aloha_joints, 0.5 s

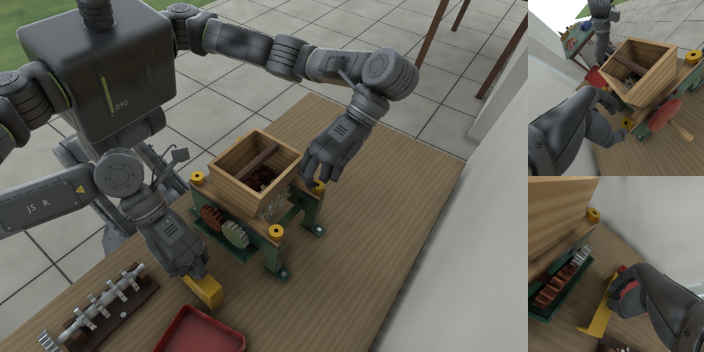R joints 102 55 -86 120 60 -80 67, 514 -204 882, 0 -2 -100, 100 0 0, 12, tips 16 32 124, 24 56 125, 6 62 126, -10 43 56, -22 42 51. L joints 99 10 -51 41 96 -103 -68, 613 70 970, 0 0 -100, 24 97 0, 36, tips 15 -21 124, 23 -72 125, 6 -72 125, -10 -40 66, -21 -39 60. Torso joints 176. Base. Camera 781 -344 1455, -39 53 -76, 78 62 3
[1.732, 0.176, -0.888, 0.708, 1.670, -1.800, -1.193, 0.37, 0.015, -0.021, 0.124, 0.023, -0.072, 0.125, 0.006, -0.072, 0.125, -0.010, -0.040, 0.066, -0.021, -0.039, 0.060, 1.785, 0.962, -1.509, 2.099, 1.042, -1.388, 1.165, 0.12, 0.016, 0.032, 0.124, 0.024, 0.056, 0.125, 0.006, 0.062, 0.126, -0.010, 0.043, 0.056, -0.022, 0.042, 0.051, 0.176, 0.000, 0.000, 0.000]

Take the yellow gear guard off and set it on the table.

[1.738, 0.172, -0.888, 0.699, 1.669, -1.802, -1.195, 0.37, 0.015, -0.021, 0.124, 0.023, -0.073, 0.125, 0.006, -0.072, 0.125, -0.010, -0.040, 0.066, -0.021, -0.039, 0.060, 1.799, 0.964, -1.542, 2.100, 1.035, -1.367, 1.178, 0.00, 0.016, 0.035, 0.124, 0.023, 0.055, 0.125, 0.006, 0.061, 0.125, -0.010, 0.043, 0.056, -0.021, 0.042, 0.051, 0.175, 0.000, 0.000, 0.000]
